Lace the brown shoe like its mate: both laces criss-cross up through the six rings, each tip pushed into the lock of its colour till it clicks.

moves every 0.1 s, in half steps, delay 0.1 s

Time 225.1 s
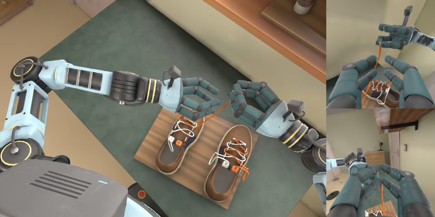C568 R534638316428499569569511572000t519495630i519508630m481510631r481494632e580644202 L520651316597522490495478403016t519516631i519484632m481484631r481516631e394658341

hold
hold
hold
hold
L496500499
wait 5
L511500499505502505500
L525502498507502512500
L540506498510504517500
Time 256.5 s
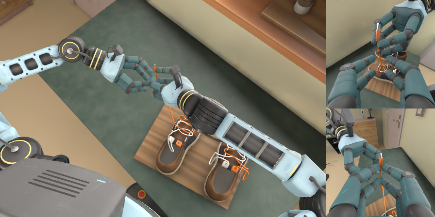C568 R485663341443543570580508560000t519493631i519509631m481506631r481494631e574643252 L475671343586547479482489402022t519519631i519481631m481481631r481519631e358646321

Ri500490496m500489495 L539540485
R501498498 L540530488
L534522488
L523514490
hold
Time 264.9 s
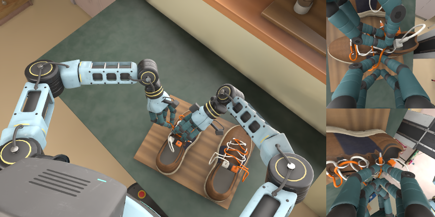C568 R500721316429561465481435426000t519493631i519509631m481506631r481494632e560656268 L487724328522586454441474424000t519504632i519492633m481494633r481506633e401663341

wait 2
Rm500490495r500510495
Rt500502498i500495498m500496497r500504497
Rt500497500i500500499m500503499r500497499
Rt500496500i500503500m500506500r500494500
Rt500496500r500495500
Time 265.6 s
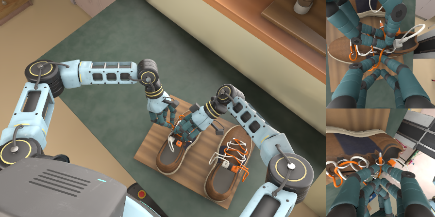C568 R501721316429561465481436426003t519491631i519510631m481507631r481493631e560656268 L487724328522586454441474424000t519504632i519492633m481494633r481506633e401663341

Rt500496500
hold
hold
hold
hold
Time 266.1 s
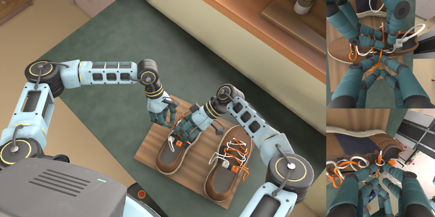C568 R501721316429561465481436426009t519487631i519512631m481512631r481488631e560656268 L487724328522586454441474424000t519504632i519492633m481494633r481506633e401663341

Rt500500501
R501498498 L501500496
R503492503 L502500494
R506484510 L503500495
R511478513
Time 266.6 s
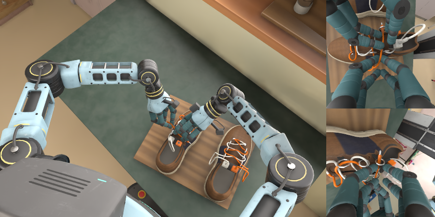C568 R501720317429561465481436426009t519487632i519512631m481512631r481488631e560656268 L487724327522586454441474424000t519504632i519492633m481494633r481506633e401663341

R516476510501500496500t500501500
R525482500503500490500t500498499i500503500m500503500r500497500
R534492482505502481500
R542502466505504472500r500497500
R548510453506504469500t500499500
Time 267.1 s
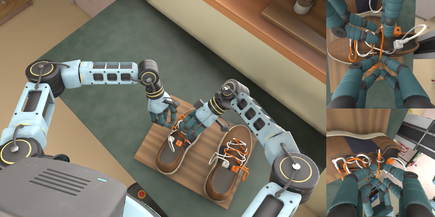C568 R505717317433566467476438425013t519485631i519514631m481514631r481486631e562653268 L488724327522586454441474424000t519504632i519492633m481494633r481506633e401663341

R548512453506504469500
R540512459505502472500
R529508470504502478500
hold
hold
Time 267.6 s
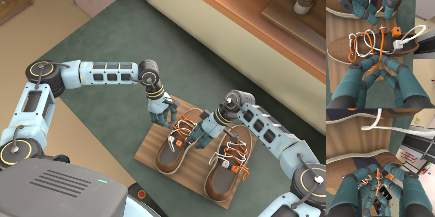C568 R514720310446579471463447424014t519485631i519515631m481515631r481485631e569646260 L488724327522586454441474424000t519504632i519492633m481494633r481506633e401663341

R501500496
hold
hold
R499502496501504498500t500502500i500497499m500496499r500504499
R498508493501508498500t500503499i500496498m500495498r500505498
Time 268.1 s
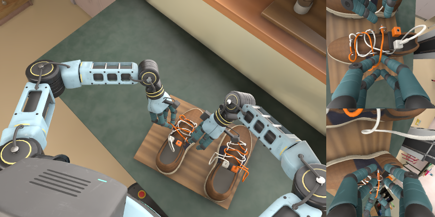C568 R514720309447580471462447424014t519485631i519515631m481515631r481485631e569645260 L488724327522586454441474424000t519504632i519492633m481494633r481506633e401663341

R494514490503516497500t500502499i500497499m500496499r500503499
R491520487505520497500t500502499i500497499m500496499r500503499e510496484 Le504500501
R491522485505522497500t500501500i500500501m500499500r500501500
R491522485503520497500i500499500m500499500r500502500
R493522488t500501500m500499500
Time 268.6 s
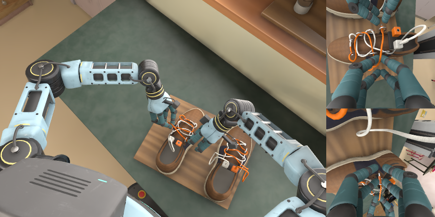C568 R513724308446581479453450428007t519488630i519512630m481510630r481490630e571644257 L488724327522586454441474424000t519504632i519492633m481494633r481506633e401663341

R492522490t500499501i500501501m500503501r500497501
R494518492
R496514493
R497508495
hold
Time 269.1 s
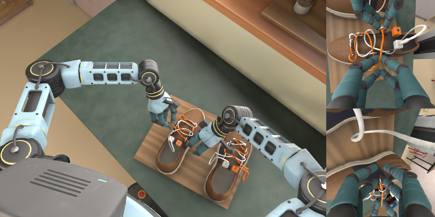C568 R512728306446582481449450430009t519487631i519513631m481512631r481487631e572645256 L488724327522586454441474424000t519504632i519492633m481494633r481506633e401663341

Rm500501500
Rt500505500i500495500m500495500r500504500
Rm500495500
Rt500505500i500495500r500505500
Rt500505500i500495500m500495500r500505500
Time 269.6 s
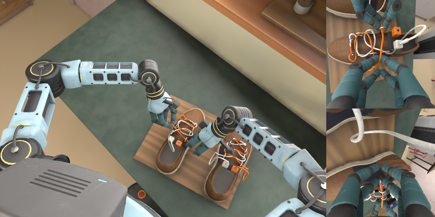C568 R512728306446582481449450430002t519491631i519509631m481509631r481490631e572646256 L488724327522586454441474424000t519504632i519492633m481494633r481506633e401663341

Rt500501499i500498499m500498499r500501499
Rt500502499i500497498m500496498r500503498
Ri500497498
Rm500496498
hold
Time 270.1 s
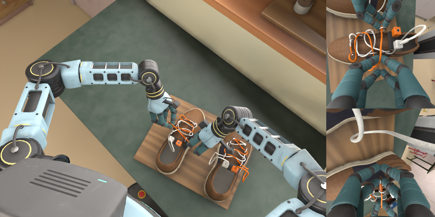C568 R512728306446582481449450430000t519493631i519507631m481508631r481491631e572646256 L488724327522586454441474424000t519504632i519492633m481494633r481506633e401663341

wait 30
Lt500495498i500507497m500508496r500491496
Lt500501498i500502498m500502497r500497497
Lt500506499i500497499m500495498r500504498
Lt500508499i500495499m500494498r500506498
Li500496499
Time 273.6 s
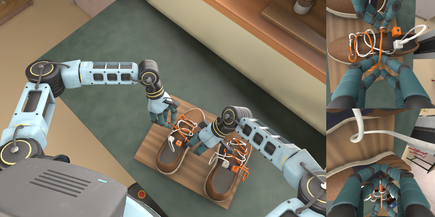C568 R512728306446582481449450430000t519493631i519507631m481508631r481491631e572646256 L488724327522586454441474424000t519506631i519492632m481493632r481507632e401663341

hold
Lm500498500r500502500
hold
hold
hold
